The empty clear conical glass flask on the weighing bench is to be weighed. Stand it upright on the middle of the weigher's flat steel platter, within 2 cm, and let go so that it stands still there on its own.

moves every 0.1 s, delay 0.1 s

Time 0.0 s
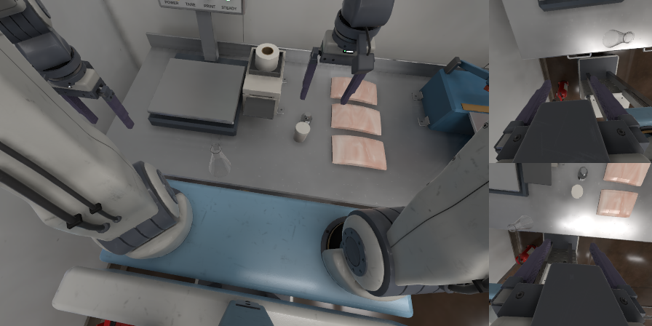C564 R550597343500600500599500484080e554499278 L426608334500600500599500484080e457498286

hold
R498502500501499500500
R494504500502497500500
R486510501504494500500
R477516501507490501500
R468523502510486501500
R461528502513483502500
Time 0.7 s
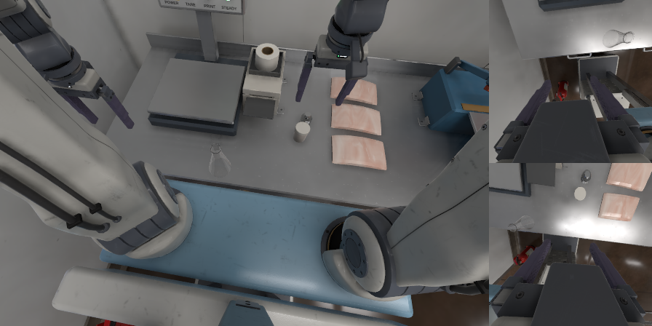C564 R547600343500600503599500489080e553499278 L426608334500600500599500484080e457498286

R456531503514481503500
R453533503515481503500
R451534503515480504500
R450534502515480504500
R449534502515480505500
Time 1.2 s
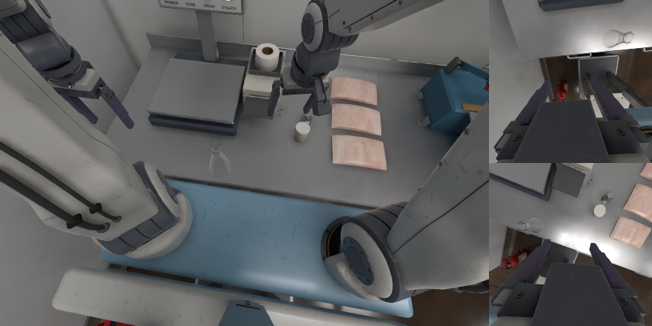C564 R530612344494598520599503513080e549499280 L426608334500600500599500484080e457498286

R448535502516481506500
R447535502516481506500
R446536501516481506500
R444536501516482507500
R441536500516482508500
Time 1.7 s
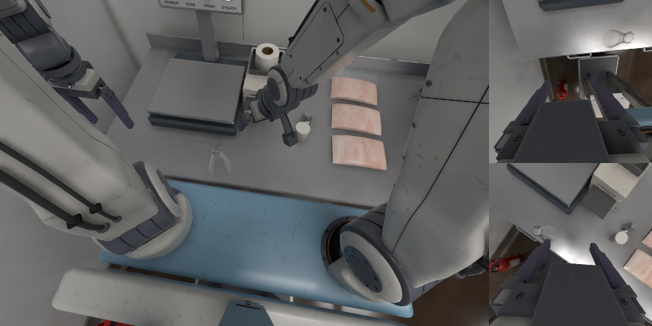C564 R511625346481591537592504539080e540503290 L426608334500600500599500484080e457498286

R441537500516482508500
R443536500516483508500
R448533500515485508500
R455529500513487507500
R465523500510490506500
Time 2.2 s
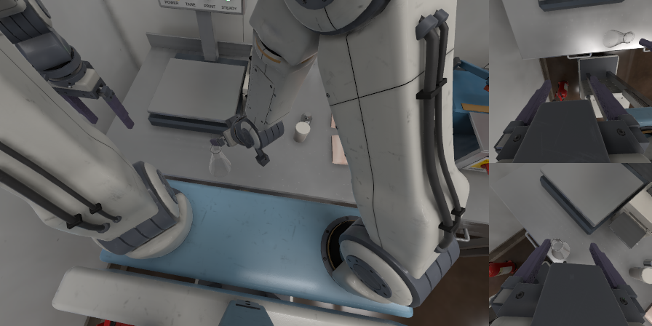C564 R487640346461578549579501561080e518520305 L426608334500600500599500484080e457498286

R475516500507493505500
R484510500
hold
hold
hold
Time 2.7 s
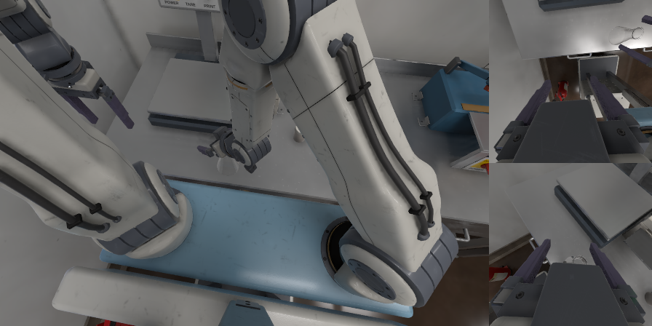C564 R479646346454572552574500567080e513526308 L426608334500600500599500484080e457498286

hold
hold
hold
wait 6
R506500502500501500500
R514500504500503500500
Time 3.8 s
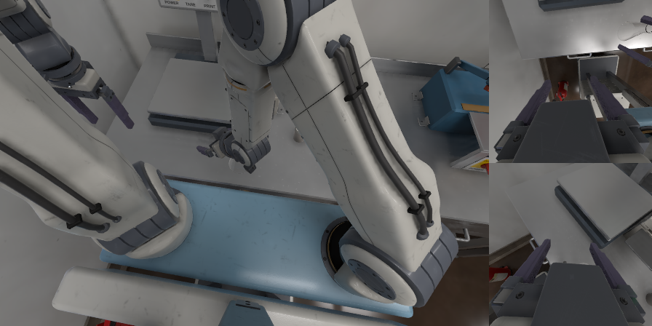C564 R479646346453572552574500567080e512527308 L426608334500600500599500484080e457498286

R526500506500506500500
R536500508500508500500
R542502509500510500500
R543507510500510500500
R534519507500508500500
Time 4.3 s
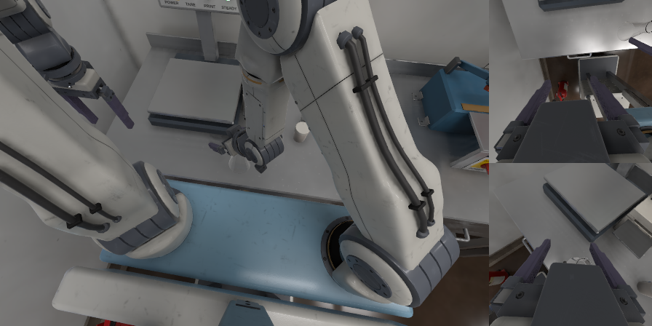C564 R490646349458572555580500560080e516527312 L426608334500600500599500484080e457498286

R522530505
R511538502500503499500
R505540501
R502534500
R501525500
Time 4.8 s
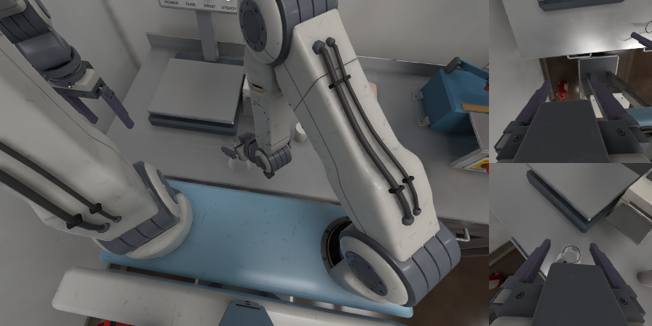C564 R497658350462572558583500555080e516537321 L426608334500600500599500484080e457498286

R500514500
hold
hold
R500501500
hold
hold
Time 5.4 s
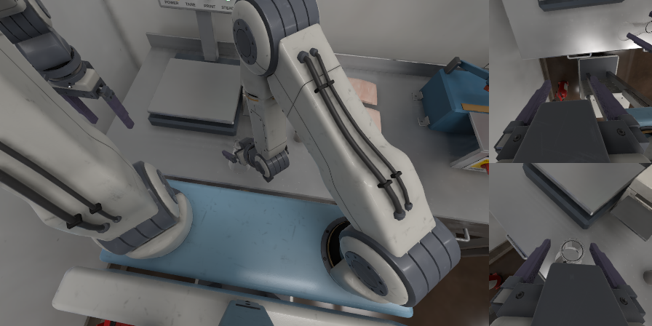C564 R497663350462572558583500555080e514544324 L426608334500600500599500484080e457498286

R500500500500500500460
R500500500500500500460
R500500500500500500465
hold
R500499500
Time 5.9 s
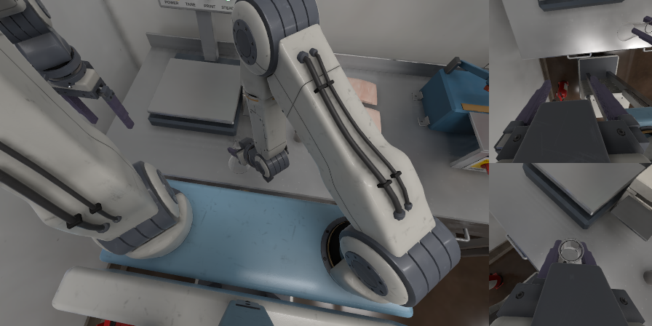C564 R497663350462572558583500555037e514545324 L426608334500600500599500484080e457498286

R500495500
R500488500
R500477500500500500490
R500467499
R501462499
R500463500
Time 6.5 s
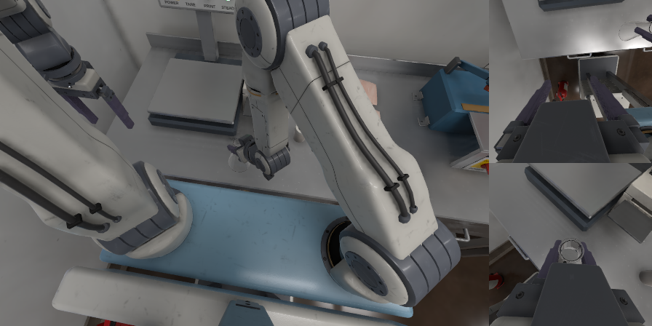C564 R497658350462572558583500555036e516539321 L426608334500600500599500484080e457498286

R500470500
R500479500
R500487500
hold
R500497500
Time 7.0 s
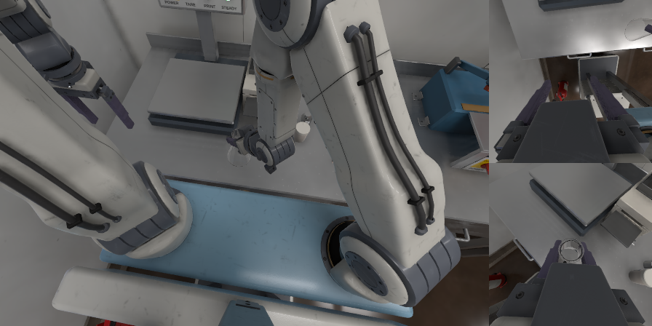C564 R497647350462572558583500555036e520527315 L426608334500600500599500484080e457498286

hold
hold
R498495504
R495490510
R488480523
R481473535501501501500
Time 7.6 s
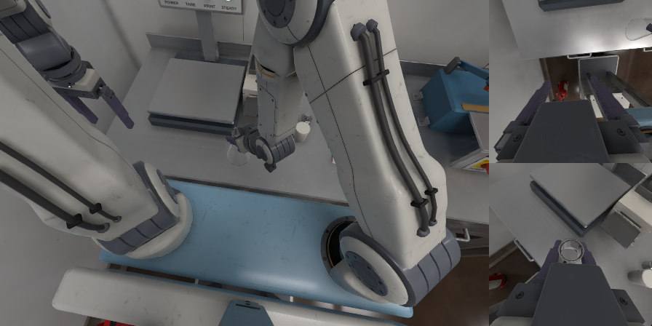C564 R497645351462572558583500555036e521526314 L426608334500600500599500484080e457498286

R474470547
R470470556
R467474563500501500500
R465479566500501500500
R464484567500502500500
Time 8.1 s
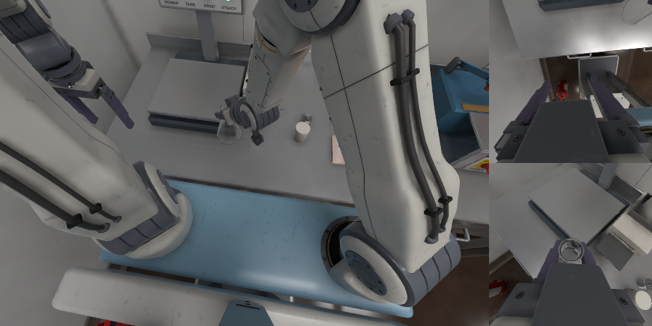C564 R487635369462572558584500554036e525520310 L426608334500600500599500484080e457498286

R463489568
R463493568
R463496568
R464498567501501500500
R465499567
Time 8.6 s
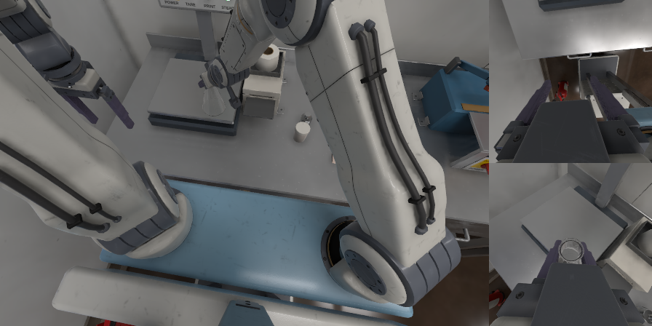C564 R473631395463572559585500553036e521529317 L426608334500600500599500484080e457498286

R465503566
R465508564501501501500
R470514555
R476520545
R485521529
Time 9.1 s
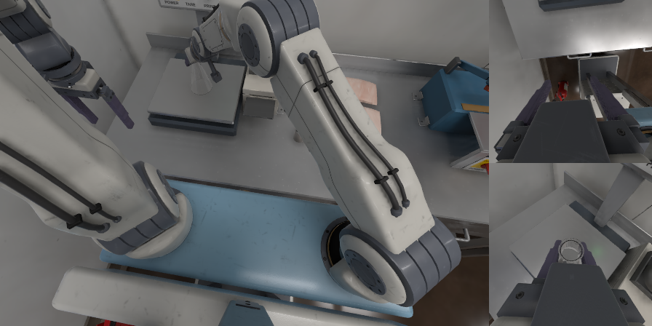C564 R460633420464572559586500552036e515550327 L426608334500600500599500484080e457498286

R491519517
R496513507
hold
hold
R500500500
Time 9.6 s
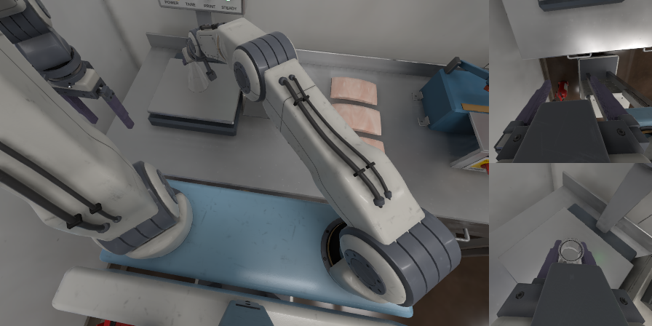C564 R456639427464571560586500552036e513565331 L426608334500600500599500484080e457498286

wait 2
R500501500
R500502500
R500504500
R500505500
R500506500
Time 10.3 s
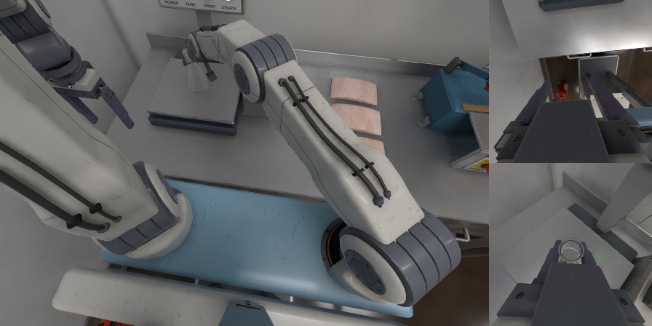C564 R455640428464571560586500552036e513566331 L426608334500600500599500484080e457498286

R500506500
R500506500
R500507500
R500500500
R501499499
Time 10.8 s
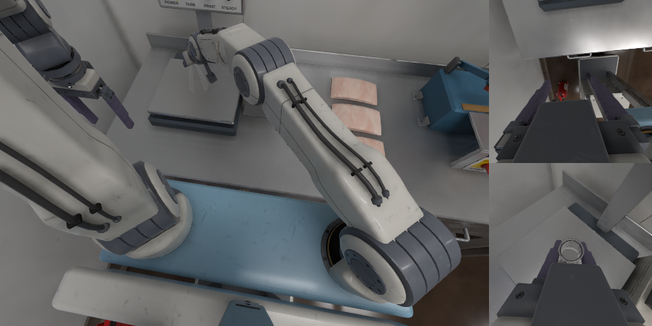C564 R455642428464571560586500552036e513568332 L426608334500600500599500484080e457498286

hold
hold
hold
hold
R500500500500500500540
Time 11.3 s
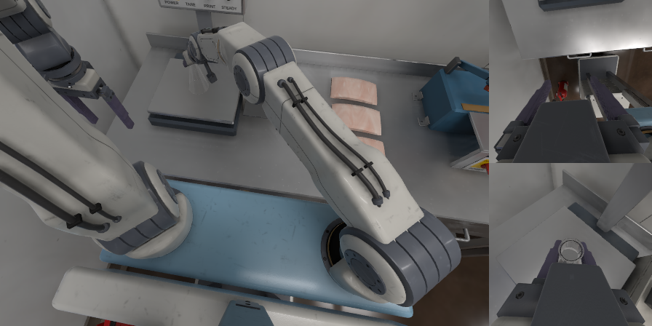C564 R456642428464571560586500552036e513567331 L426608334500600500599500484080e457498286

R500500500500500500540
R500500500500500500523
hold
hold
R502497497
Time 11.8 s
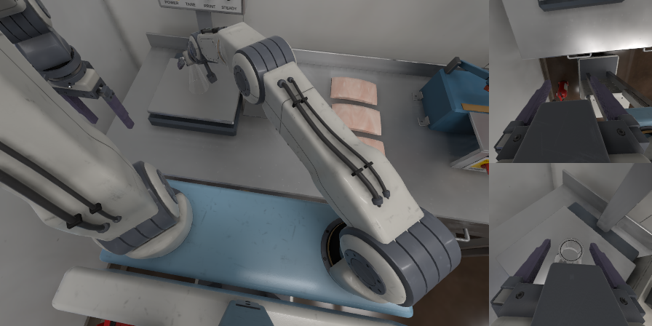C564 R456642428464571560586500552080e513567331 L426608334500600500599500484080e457498286

R504492494
R509482486
R514471476
R520460467
R523454461
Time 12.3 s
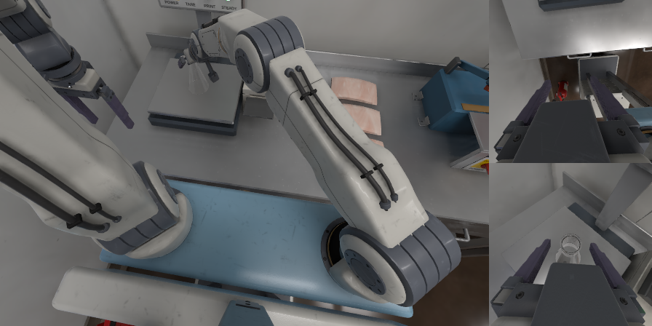C564 R458636423464571560586500552080e514559330 L426608334500600500599500484080e457498286

R524454461
R522459464
R517467471
R512476480
R508486487
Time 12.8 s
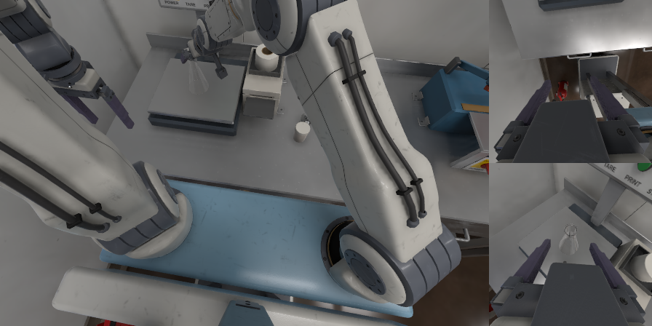C564 R466620410464571560586500552080e520534320 L426608334500600500599500484080e457498286

hold
hold
hold
R500499500
hold
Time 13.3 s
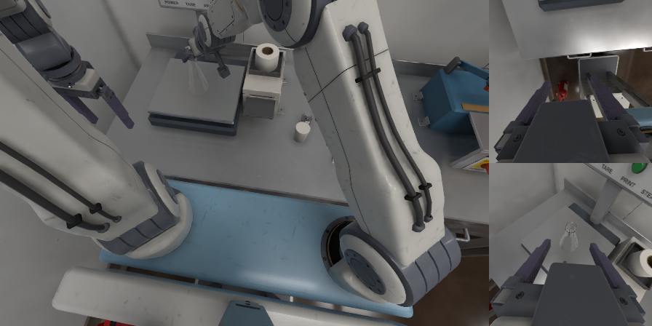C564 R468618407464571560586500551080e521529318 L426608334500600500599500484080e457498286

hold
hold
hold
hold
hold
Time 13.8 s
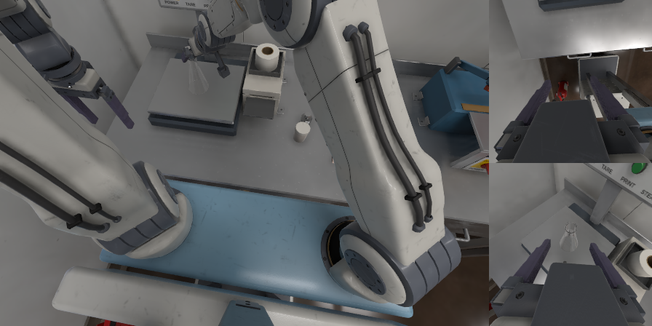C564 R468618407464571560586500552080e521529318 L426608334500600500599500484080e457498286

done
